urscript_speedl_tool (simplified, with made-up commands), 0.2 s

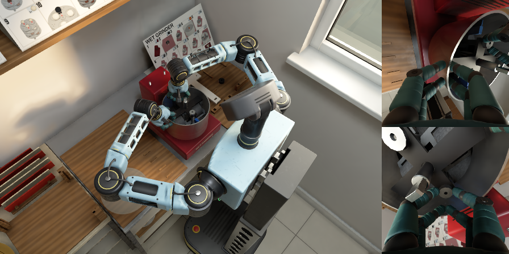R -47 1088 835, -1 98 19, -100 0 -8, 21, tips 19 -17 131, 19 20 131, -19 7 127, -19 -7 128. L -88 1099 706, 32 88 34, 62 -47 64, 0, tips 19 8 131, 19 -6 130, -19 -7 130, -19 7 130. Base. Camera 1311, 1 85 52, 100 -1 0

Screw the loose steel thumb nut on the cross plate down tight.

right: speedl(in_tool([0.004, 0.014, 0.005, -0.18, 0.02, -0.90]), a=5)
right: rq_move(186)
right: set_thumb([0.000, -0.028, -0.001])
right: set_index([0.000, 0.024, -0.003])
right: set_middle([0.000, 0.040, 0.007])
right: set_ring([0.000, -0.040, 0.007])
left: speedl(in_tool([0.000, 0.000, 0.000, 0.00, 0.00, 0.00]), a=5)
left: rq_move(255)
left: set_thumb([0.000, 0.000, 0.000])
left: set_index([0.000, 0.000, 0.000])
left: set_middle([0.000, 0.000, 0.000])
left: set_ring([0.000, 0.000, 0.000])
set_base([0.000, 0.000, 0.00])
